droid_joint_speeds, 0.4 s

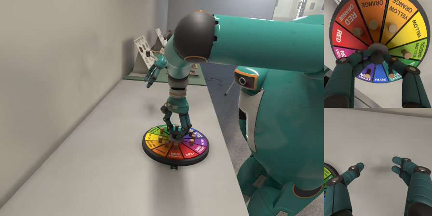R joints 66 77 -61 113 -112 63 -44, 515 -280 149, 47 9 -88, 19 -98 0, 63, tips 0 -41 145, 12 40 146, -12 40 146. L joints 99 31 -100 102 -87 64 50, 365 6 53, -5 1 -100, 78 -62 -4, 24, tips 0 21 145, 12 -20 146, -12 -20 147. Torso joints 487. Base. Camera 377 701 460, 6 -91 -41, -99 -9 5

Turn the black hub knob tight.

[0.00, 0.00, 0.00, 0.00, 0.00, 0.00, 0.00, 0.50, 0.000, 0.000, 0.000, 0.000, 0.000, 0.000, 0.000, 0.000, 0.000, -0.02, -0.02, 0.04, 0.04, -0.10, 0.06, -2.12, 0.93, 0.000, 0.000, 0.000, 0.000, 0.000, 0.000, 0.000, 0.000, 0.000, 0.000, 0.000, 0.000, 0.000]
